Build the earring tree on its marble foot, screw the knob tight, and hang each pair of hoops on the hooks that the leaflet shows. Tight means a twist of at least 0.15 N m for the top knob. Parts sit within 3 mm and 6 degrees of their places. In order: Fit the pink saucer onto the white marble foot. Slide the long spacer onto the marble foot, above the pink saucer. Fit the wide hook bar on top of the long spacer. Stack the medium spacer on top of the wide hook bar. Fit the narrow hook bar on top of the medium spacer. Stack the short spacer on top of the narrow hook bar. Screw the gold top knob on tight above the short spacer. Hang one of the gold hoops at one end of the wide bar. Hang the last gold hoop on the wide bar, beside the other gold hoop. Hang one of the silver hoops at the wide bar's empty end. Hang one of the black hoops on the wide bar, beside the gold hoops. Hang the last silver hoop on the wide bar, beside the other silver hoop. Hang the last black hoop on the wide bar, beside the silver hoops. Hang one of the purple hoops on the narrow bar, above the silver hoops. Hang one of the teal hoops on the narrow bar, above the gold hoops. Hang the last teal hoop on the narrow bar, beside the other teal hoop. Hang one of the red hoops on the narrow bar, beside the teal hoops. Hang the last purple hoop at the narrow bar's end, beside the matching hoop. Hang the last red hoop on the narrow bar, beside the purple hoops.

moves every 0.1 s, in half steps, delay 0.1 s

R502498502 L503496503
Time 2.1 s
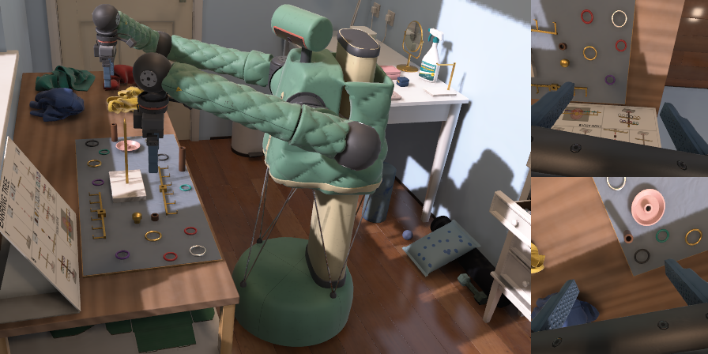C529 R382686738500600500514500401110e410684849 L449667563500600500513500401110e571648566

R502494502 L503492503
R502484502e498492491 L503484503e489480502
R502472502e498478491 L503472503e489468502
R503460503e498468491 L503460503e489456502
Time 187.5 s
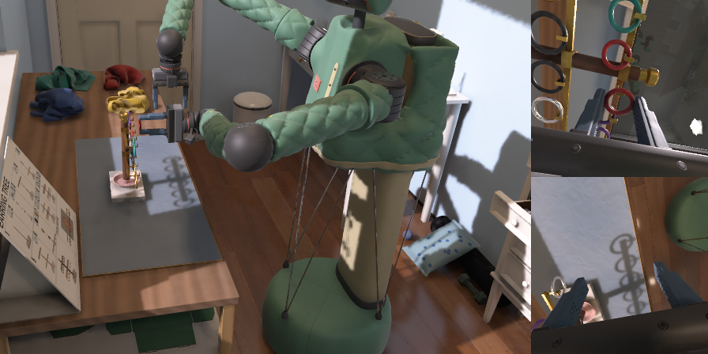C529 R439694706500600500596500527084e452603827 L422690660404500473500400500037e507651560

L503496497
R503498497 L505496497
hold
hold
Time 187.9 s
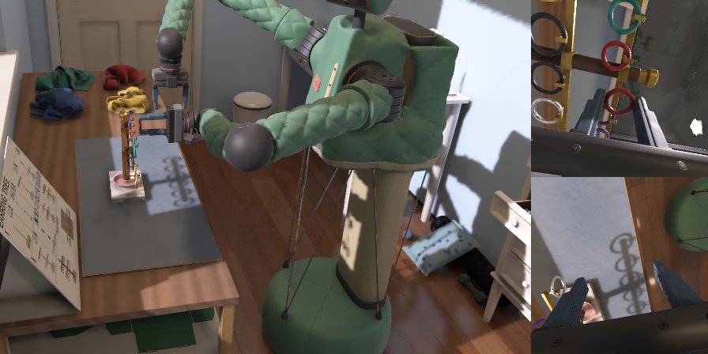C529 R439694705500600500596500527084e452603826 L422690660404500473499400500037e508651560

hold
L489498495
L476500490
L472502487e498500500
L476504488500502502500
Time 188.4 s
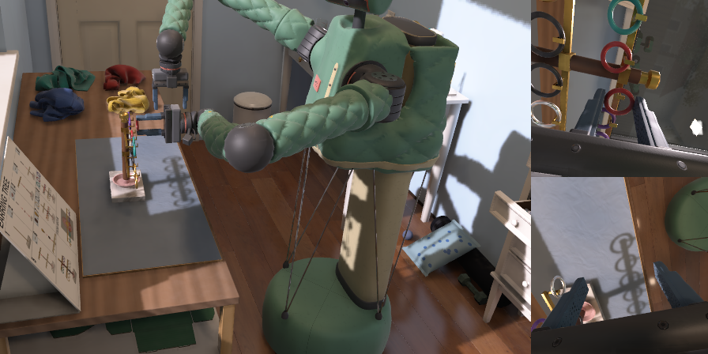C529 R439694705500600500596500527084e451603826 L419690659404500473500400500037e508651560

L485508493
L498514498500500500511
L502510500
hold
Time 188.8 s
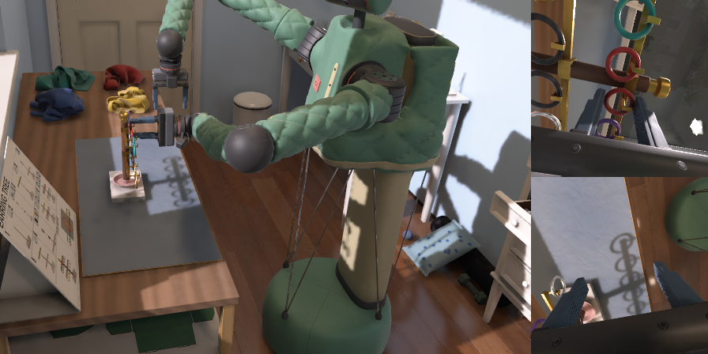C529 R439694705500600500596500527084e451603826 L415692657404500473500400501037e508652560

hold
L506496499
L528496504
L551496512500500500536e503508497
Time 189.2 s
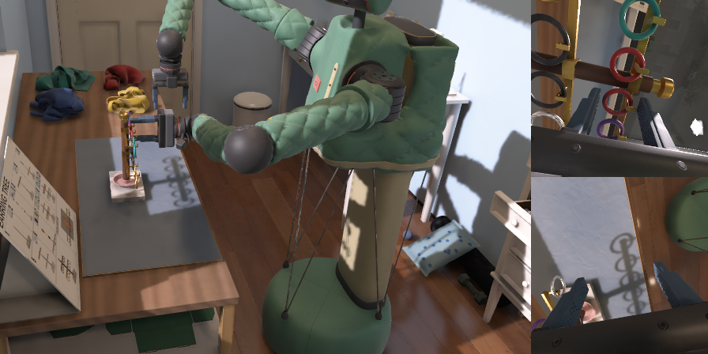C529 R439694705500600500596500527084e451603826 L415693657404500473500400501048e508652560

L575498515e502508498
L587498516e506510493
L581500512e505514495
L564496508e503508497
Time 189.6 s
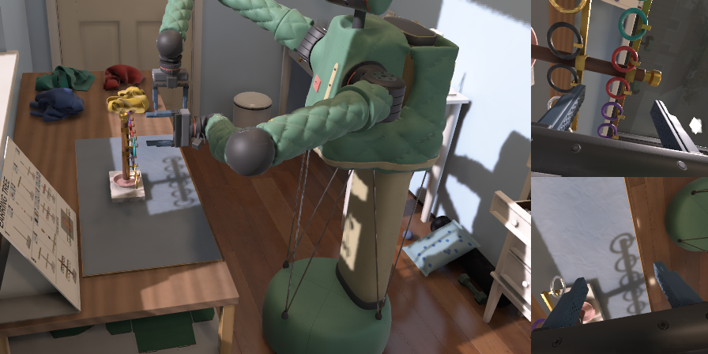C529 R439694705500600500596500527084e451603826 L429693660404500474500400501084e509654559

L538500505
L514496501
hold
L502498498
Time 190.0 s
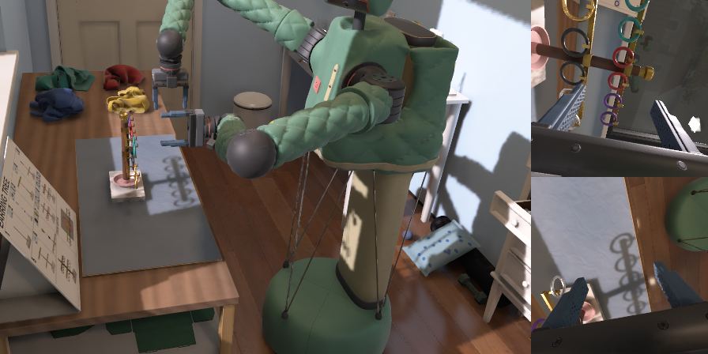C529 R439694705500600500596500527084e452604826 L438693662404500474500400501084e509654558

L500500500500500500476
L488512508
L472528516
R502498500 L455546527e468532534
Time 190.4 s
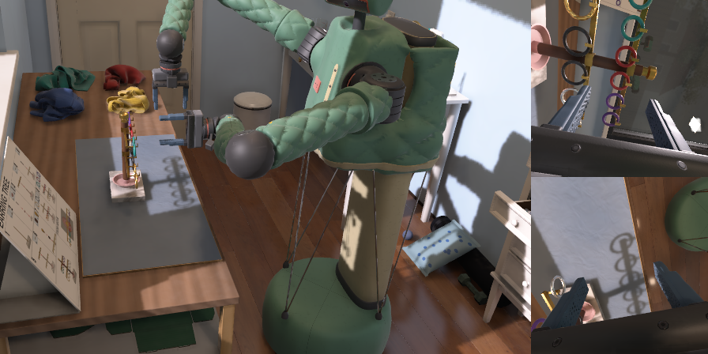C529 R439694705500600500596500527084e452604826 L436695663404500473500400501061e508655559

L445556533e461538544
L442562538e461544546
L442562536502500500500e462544549
L455548527e470532540
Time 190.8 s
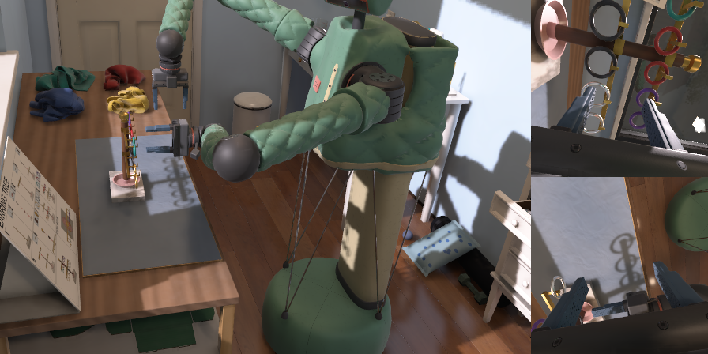C529 R439694705500600500596500527084e452604826 L424708670404500473500400501060e501663568

L465534519e479524530
L472516506
L476502497
L477496493
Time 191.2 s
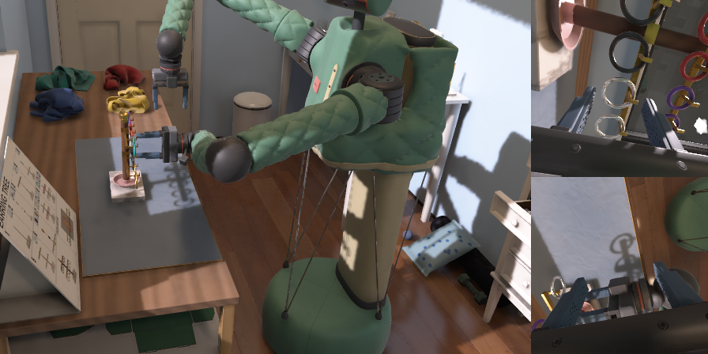C529 R439694705500600500596500527084e452604826 L415714673404500473500400500060e496668574

L478498491
L485498493
hold
hold
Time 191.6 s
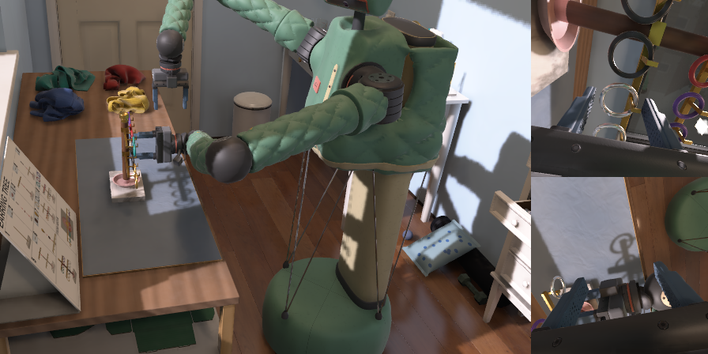C529 R439694705500600500596500527084e452604826 L411714672404500473500400500060e496667574

L504496499500500500460
L504496499500500500460
L502496498500500500460
L502500498500500500460
L502502498500500500490
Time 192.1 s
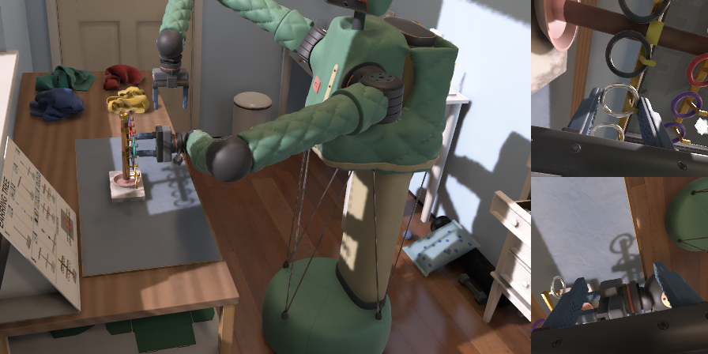C529 R439694705500600500596500527084e452604826 L411714672404500473500400500046e496667574

L502502498500500500490
L502500498500500500490
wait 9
L502498500
L502498502
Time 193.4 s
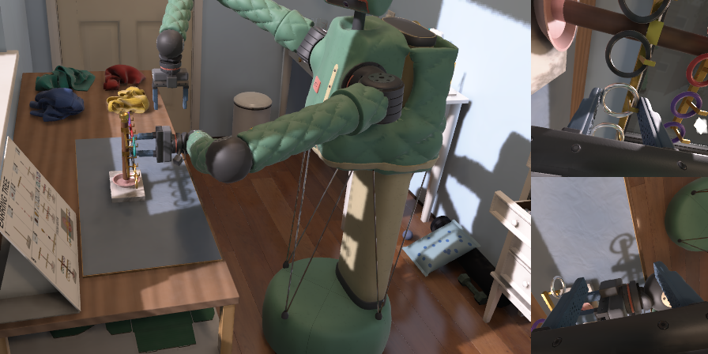C529 R439694705500600500596500527084e452604826 L411714672404499473501400500046e496667574

L501498504
hold
L504498501500500500514
hold
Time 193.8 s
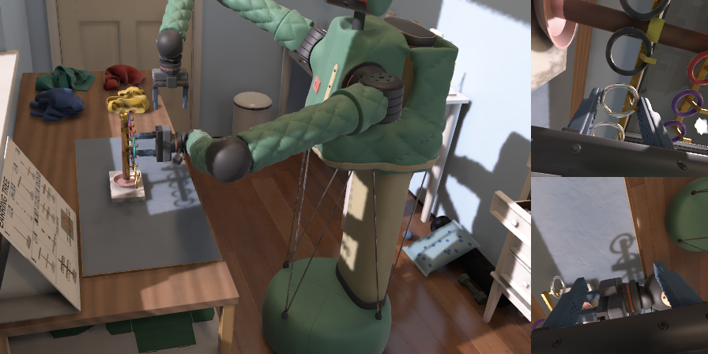C529 R439694705500600500596500527084e452604826 L411714672404500473500400500046e496668575

hold
hold
L506496499
L525496506e498498502
L552498514e500506500
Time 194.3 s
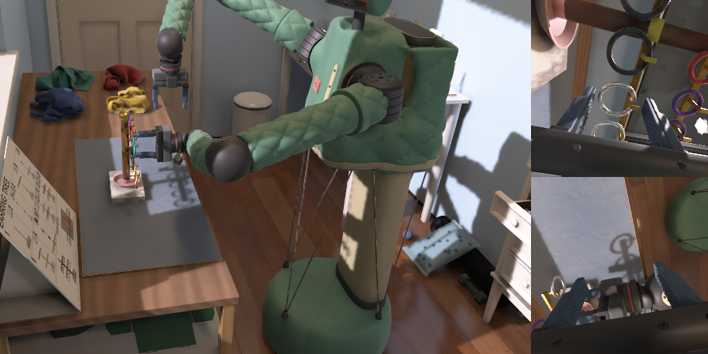C529 R439694705500600500596500527084e452604826 L411714673404500473500400500060e496668575

L578498520e500512502
L593498523500500500500e499518506
L581496521e499520506
L560496516e499518506
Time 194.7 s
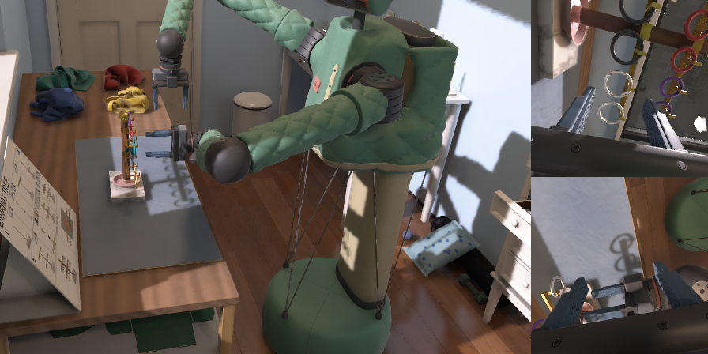C529 R439694705500600500596500527084e452604826 L426714677404500474500400500060e495669575

L535498508e499512504
L514498503
hold
hold
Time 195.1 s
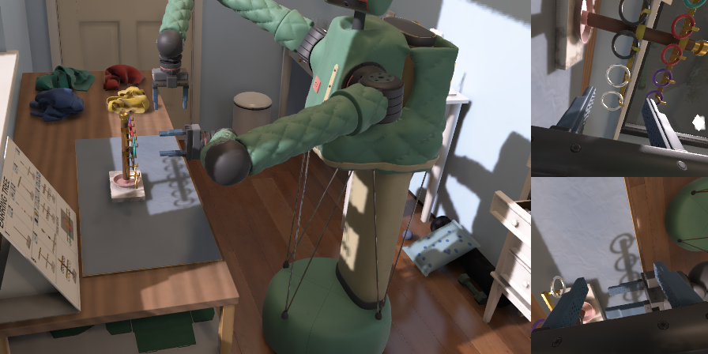C529 R439694705500600500596500527084e452604826 L434714679404500474500400500060e495671576

hold
hold
hold
hold
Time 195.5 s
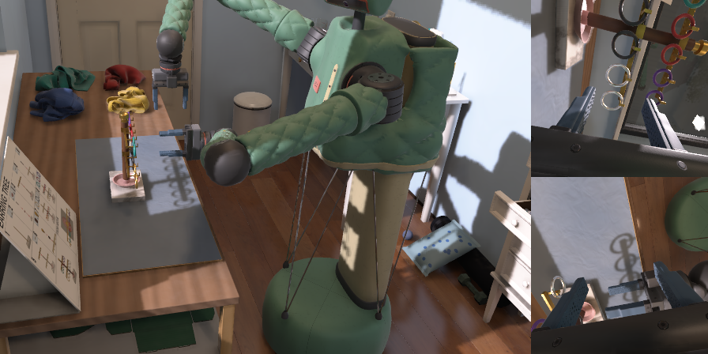C529 R439694705500600500596500527084e452604826 L434714679404500473500400500060e495671576

hold
hold
hold
hold
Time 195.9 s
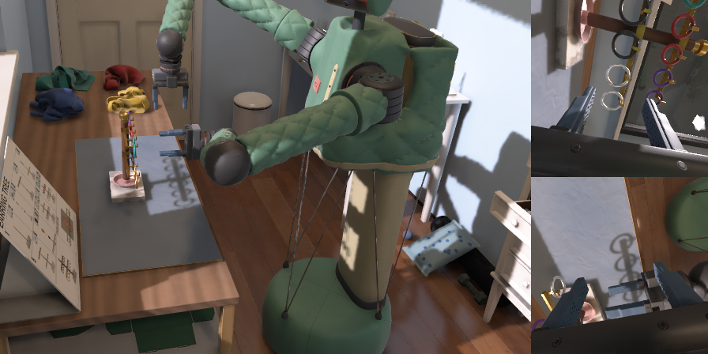C529 R439694705500600500596500527084e452604826 L434714679404500473500400500060e495671576

done
